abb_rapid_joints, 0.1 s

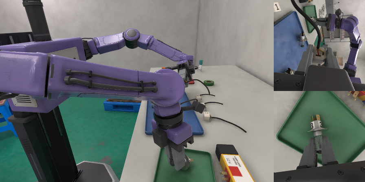R joints 113 43 54 90 78 77 -24, 584 -252 42, 15 -2 -99, 69 -71 12, 15. L joints 104 26 40 56 58 -92 -15, 618 100 142, -11 -97 -22, -33 -17 93, 29. Torso joints 660. Camera 571 -573 382, -22 90 -38, 97 21 -7
T_ROB_R: MoveAbsJ [112.8,43.1,54.3,90.3,78.3,77.2,-24.4], vmax, fine, tool0;
T_ROB_R: g_MoveTo 15.2;
T_ROB_L: MoveAbsJ [103.8,26.4,40.3,55.8,57.5,-91.9,-14.9], vmax, fine, tool0;
T_ROB_L: g_MoveTo 29.4;
Set_torso [660.2];

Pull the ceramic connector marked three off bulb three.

T_ROB_R: g_MoveTo 28.2;
T_ROB_L: g_MoveTo 1.3;
